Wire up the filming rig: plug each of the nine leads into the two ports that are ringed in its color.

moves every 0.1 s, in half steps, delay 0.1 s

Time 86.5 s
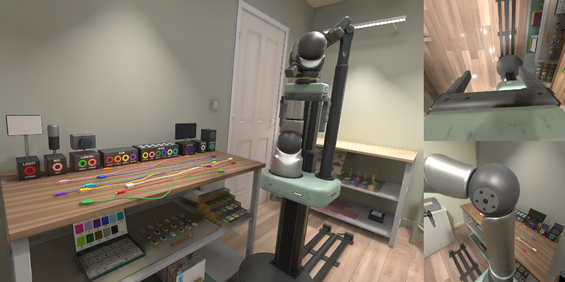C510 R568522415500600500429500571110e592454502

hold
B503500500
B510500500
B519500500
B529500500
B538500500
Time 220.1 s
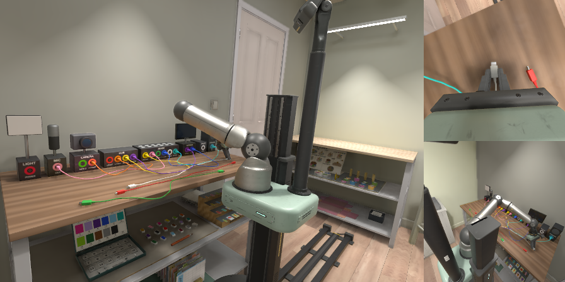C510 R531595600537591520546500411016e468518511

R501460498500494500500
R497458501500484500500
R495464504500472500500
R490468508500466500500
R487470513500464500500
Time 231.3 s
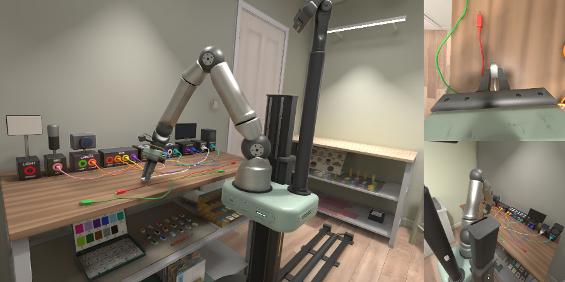C510 R433590477474591467421500561016e499465473

R512452554500534500500
R514466569500536500500
R514482579500536500500
R515490582500536500500
R514496584500538500500
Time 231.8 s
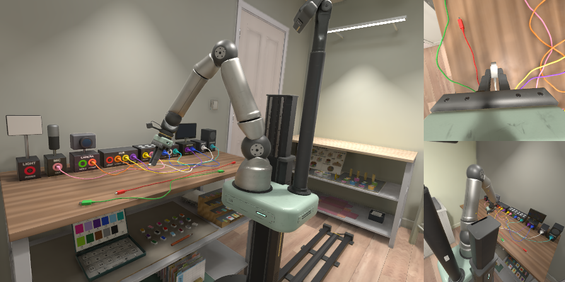C510 R437579492465591476443500582016e510460473

R516498585500538500500
R515500582500536500500
R514500584500536500500
R514500584501538498500
R516498585503538499500
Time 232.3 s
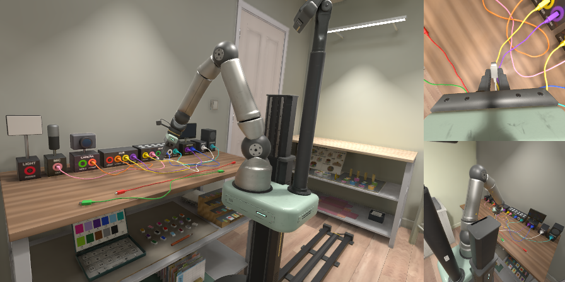C510 R441579515459590489475501597016e510460478

R517498583502536501500
R515500582500536500500
R514500584500538500500
R514498584500538500500
R515498582500536500500
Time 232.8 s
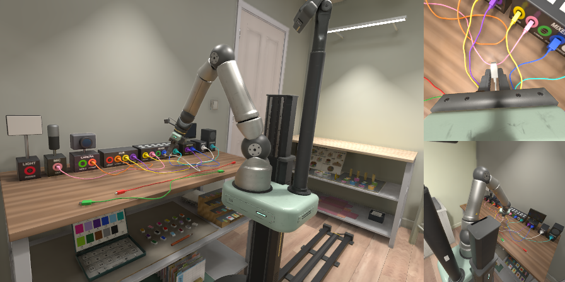C510 R445578538458591504511500599016e507462482

R515500582500536500500e471518512
R512502583502536501500
R508504582503536499500
R504508584501538498500
R496514582500538500500
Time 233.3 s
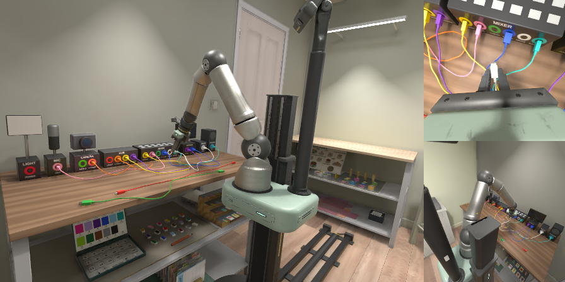C510 R449578561462591519544500590016e499467486

R486522575500536500500
R477528567502532501500
R474528550502520501500
R476524532500510500500
R484514516500504500500
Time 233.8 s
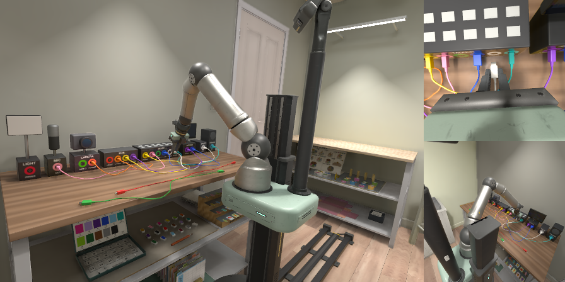C510 R445585580469591529569500573016e485479492

R493506503
hold
hold
R500500500
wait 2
R497500501
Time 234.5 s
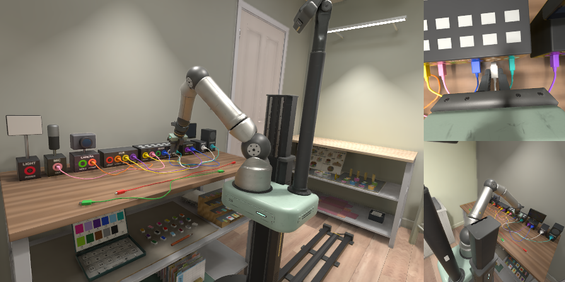C510 R443587582470591529570500571016e483482494

R495500504
R493500507
R491500511
R486500514
R482500517
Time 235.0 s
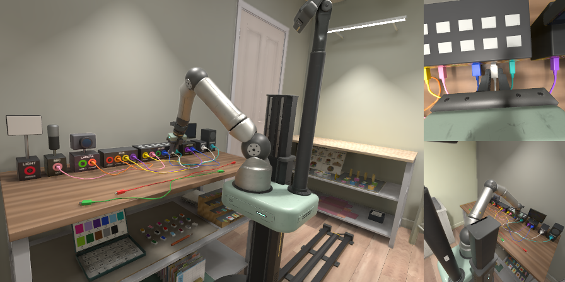C510 R442586584470591529570500571016e482483494

R479500520
R477502521
hold
R487500513
R495502504
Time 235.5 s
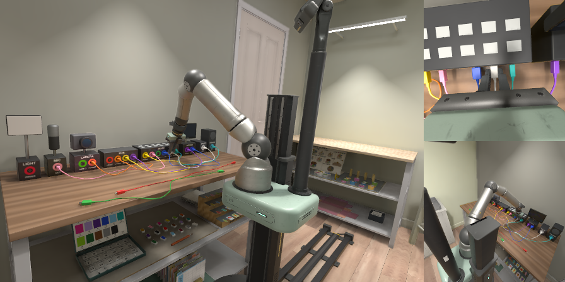C510 R440586585471592528570500571016e480486495

R500502500
hold
hold
R500500500500500500510
hold
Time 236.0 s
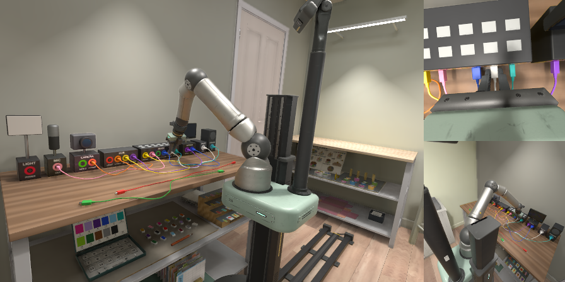C510 R440587585470591530570500571016e481484495

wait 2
R501498498
R510482492500502500500
R522464486500504500500e512478472
R537458484500514500500e512472460
R550464486500526500497
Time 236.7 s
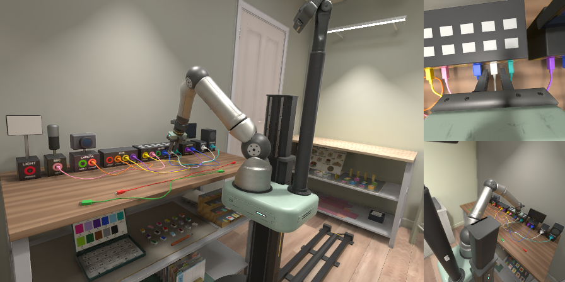C510 R443583583470591530571500570026e483481492

R564470490500534500500
R575478492500536500500
R580488495500536500500
R580494498499536497500
R581498501499536497500
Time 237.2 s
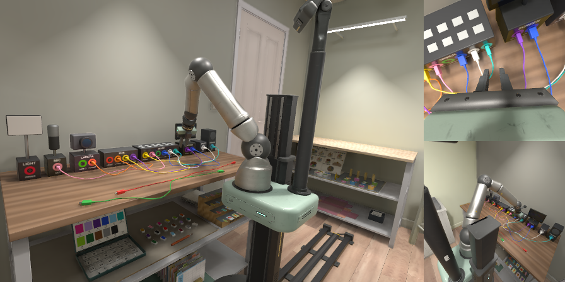C510 R461575580480590538589501546023e487475482

R579500500500536500500
R581500501500536500500
R579500500500536500500
R579500500500536500500e483512489
R581500501499536497500e479516491
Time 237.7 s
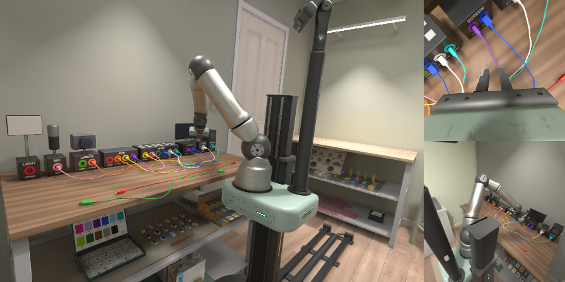C510 R483575580494591542599501513023e487474479

R579500500499536497500e482516498
R581500501500536500500e483516503
R579500500500536500500e483516508
R581502501500536500500
R581506501500536500500
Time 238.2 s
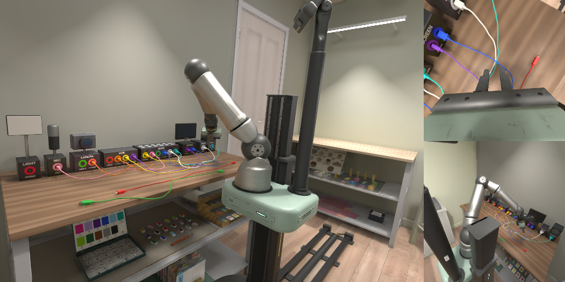C510 R505575580509591541598500479023e483478479

R579512500500538500500
R578520499499536497500
R575528499499536497500
R566536498500534500500
R556542499500532500500
